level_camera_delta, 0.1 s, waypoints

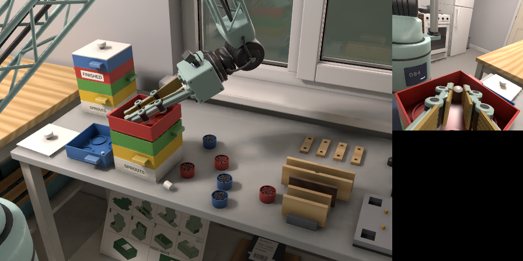R -181 576 1022, -87 43 -24, -26 0 97, 19. Base. Camera 739, -2 52 85, 100 3 0

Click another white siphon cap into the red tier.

R499502500501500499481 B500500500
